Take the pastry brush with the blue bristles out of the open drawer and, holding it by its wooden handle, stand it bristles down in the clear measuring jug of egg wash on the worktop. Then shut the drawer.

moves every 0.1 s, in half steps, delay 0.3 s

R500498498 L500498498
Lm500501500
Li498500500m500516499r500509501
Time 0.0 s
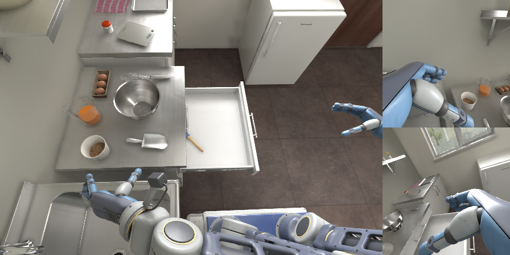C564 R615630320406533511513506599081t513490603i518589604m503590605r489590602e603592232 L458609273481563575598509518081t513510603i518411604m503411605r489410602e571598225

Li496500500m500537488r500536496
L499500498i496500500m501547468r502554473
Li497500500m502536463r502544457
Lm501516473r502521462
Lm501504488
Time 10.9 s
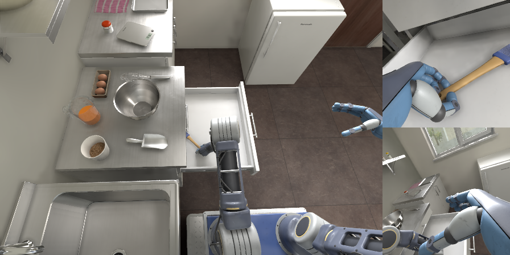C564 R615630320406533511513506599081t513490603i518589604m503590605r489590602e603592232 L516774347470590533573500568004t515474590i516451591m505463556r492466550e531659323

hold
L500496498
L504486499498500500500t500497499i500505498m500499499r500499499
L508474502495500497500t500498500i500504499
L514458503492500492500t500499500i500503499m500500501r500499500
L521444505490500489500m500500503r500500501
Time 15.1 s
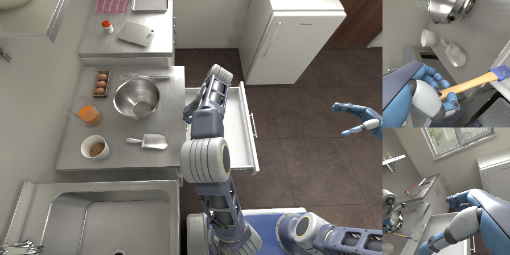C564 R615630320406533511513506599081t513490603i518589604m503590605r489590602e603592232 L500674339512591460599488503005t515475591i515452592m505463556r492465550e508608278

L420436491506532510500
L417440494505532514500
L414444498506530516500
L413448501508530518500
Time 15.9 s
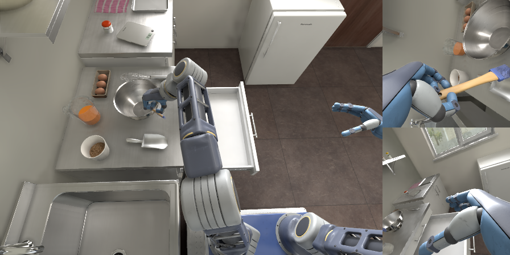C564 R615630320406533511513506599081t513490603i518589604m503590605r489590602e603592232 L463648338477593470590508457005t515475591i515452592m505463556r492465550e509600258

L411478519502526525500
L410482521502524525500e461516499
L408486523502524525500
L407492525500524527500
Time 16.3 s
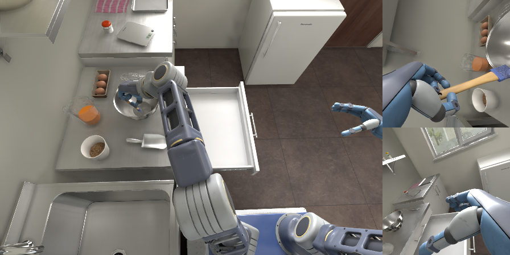C564 R615630320406533511513506599081t513490603i518589604m503590605r489590602e603592232 L440641343453586479574526439005t515475591i515452592m505463556r492465550e505601257

L405498526498524526500
L405502528498524524500
L405506526497524522500
L406510524495524519500
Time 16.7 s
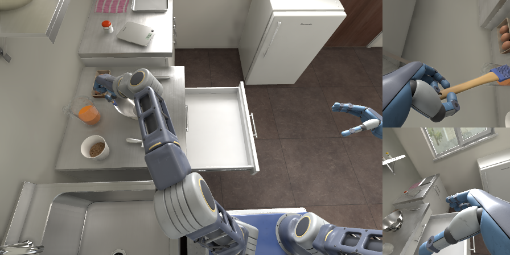C564 R615630320406533511513506599081t513490603i518589604m503590605r489590602e603592232 L418640350434575489556538426005t515475591i515452592m505463556r492465550e495606258

L410514521496522517500
L417516519497520514500e443554513
L429514512498514508500
L441514504
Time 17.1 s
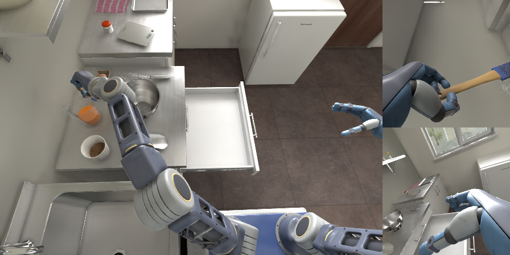C564 R614630320406533511513506599081t513490603i518589604m503590605r489590602e603592232 L399642355425566498539541418005t515475591i515452592m505463556r492465550e483616262

L458510502t500497499i501504499m500500501r500500501
L471506501
L486502499
hold
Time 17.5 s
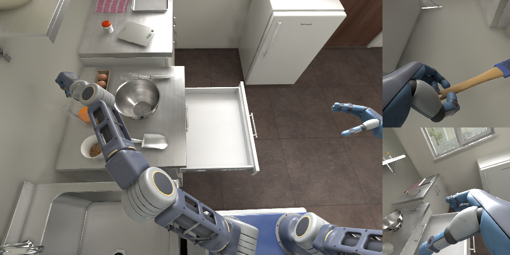C564 R614630320406533511513506599081t513490603i518589604m503590605r489590602e603592232 L386646357423563502532542415005t515475591i515452592m505463556r492465550e474625266

hold
L500496498
hold
hold
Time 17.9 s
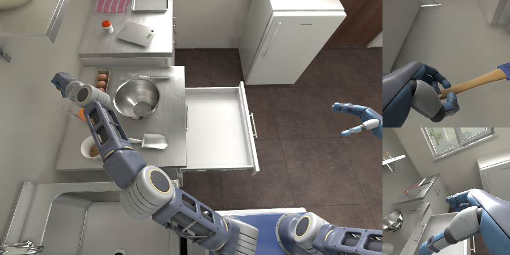C564 R614630320406533511513506599081t513490603i518589604m503590605r489590602e603592232 L384646358422563502532542415005t514475591i516452592m505463557r492465551e473627266

L493514496
L484532496
L481548495
L481556495
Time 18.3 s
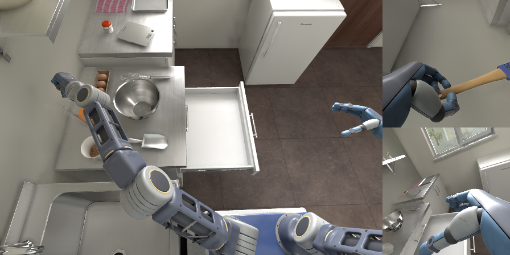C564 R614630320406533511513506599081t513490603i518589604m503590605r489590602e603592232 L383649357422563502532542415005t514475591i516452592m505463557r492465551e473627266

L483562496500502500500
L489562495e479526495
L495564497e477528492
L499562498
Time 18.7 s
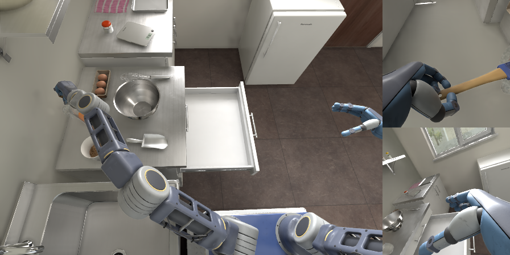C564 R614630320406533511513506599081t513490603i518589604m503590605r489590602e603592232 L379662357422563502532542415005t514475591i516452592m505463557r492465551e470632267

L501556496
L501546496
L500530498
L500520498
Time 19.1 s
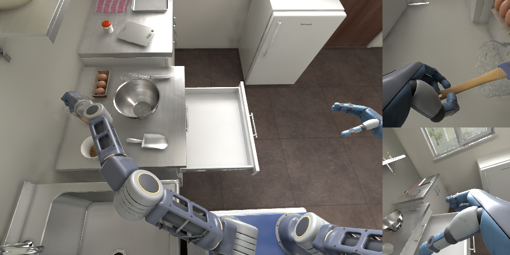C564 R614630320406533511513506599081t513490603i518589604m503590605r489590602e603592232 L378675356422563502531542415005t514475591i516452592m505463557r492465551e465637266

L501516496
L501512496
L500506498
hold
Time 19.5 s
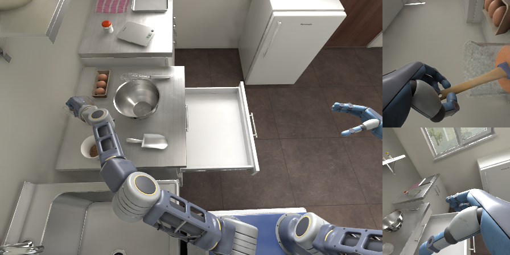C564 R614630320406533511513506599081t513490603i518589604m503590605r489590602e603592232 L378680356422563502531542415005t514475591i516452592m505463557r492465551e464640265

Lt502497499
hold
hold
L500498498
